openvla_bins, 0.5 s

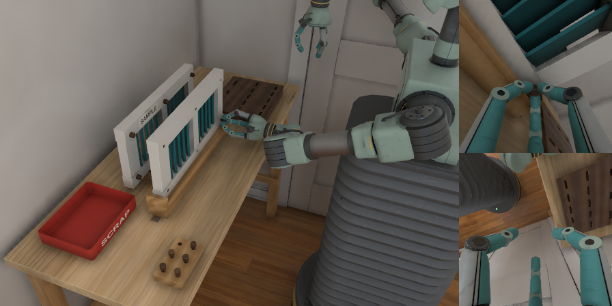R 286 -356 1411, -2 79 61, -31 -58 75, 62, tips 0 -39 147, 33 19 146, -34 20 147. L -13 -116 1468, -93 -25 26, 4 -78 -62, 9, tips 0 12 146, 11 -6 146, -11 -7 146. Base. Camera 847, 2 -79 -61

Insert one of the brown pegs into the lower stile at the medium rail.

128 128 128 128 128 128 112 128 128 128 128 128 128 128 128 128 128 128 128 128 128 128 0 128 145 138 149 115 145 107 115 145 128 128 128
